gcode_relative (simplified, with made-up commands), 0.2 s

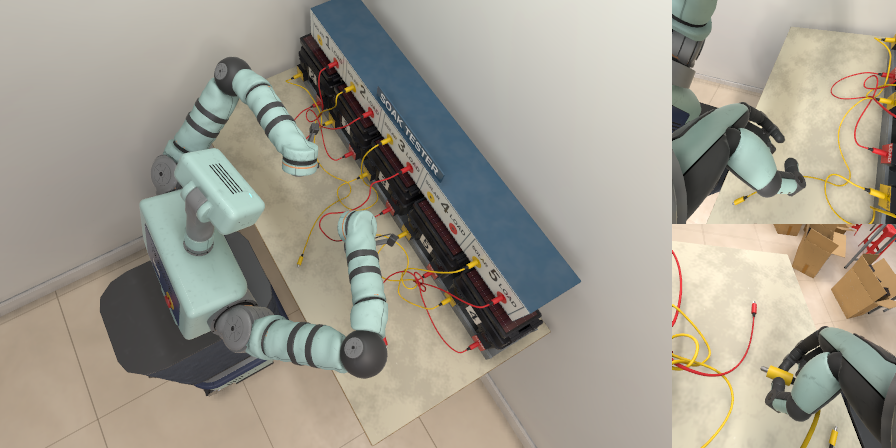R 457 -223 144, 40 6 -91, -71 -61 -35, 2, tips 15 26 90, 16 46 92, 6 37 53. L 443 76 249, 59 0 -81, 64 -61 47, 14, tips 14 -21 90, 14 -58 92, 6 -37 62. Base. Camera 207 -456 1265, 20 32 -93, 87 -49 2

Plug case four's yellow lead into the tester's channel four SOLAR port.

T1 G91 G1 X25.3 Y16.8 Z22.8 A3.2 B-3.6 C8.8 S0.0
T1 M100 (thumb) 0.3 2.9 -2.5
T1 M100 (index) 1.1 -3.5 -3.8
T1 M100 (middle) 0.0 1.0 -1.0
T2 G91 G1 X-15.4 Y20.7 Z-13.5 A1.3 B0.6 C7.2 S14.0
